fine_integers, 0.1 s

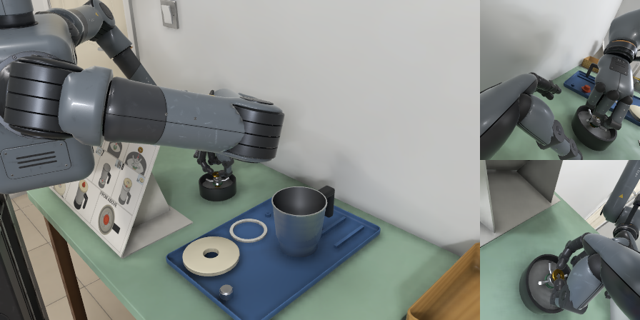R 420 148 52, 0 -1 -100, -46 89 -1, 7, tips 17 29 108, 25 60 109, 6 45 65, -13 41 58. L 455 246 67, -27 -79 -55, -92 38 -9, 96, tips 17 13 122, 29 -106 123, 6 -107 125, -13 -40 67. Base. Camera 140 -845 618, 29 84 -45, 94 -35 -4
41987,14759,5160,7360,-30527,144,747,1720,2866,10753,2516,6032,10873,560,4495,6514,-1339,4138,5804,45519,24607,6723,12120,-19081,7540,9600,1685,1292,12186,2906,-10600,12348,560,-10692,12459,-1310,-4015,6671,0,0,0

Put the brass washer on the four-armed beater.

42003,14775,4932,7364,-30529,147,0,1825,3202,10640,2515,5741,10655,560,4496,6505,-1329,4146,5803,45514,24612,6723,12120,-19081,7540,9600,1683,1261,12196,2905,-10594,12350,560,-10686,12460,-1290,-4018,6661,10,-2,0
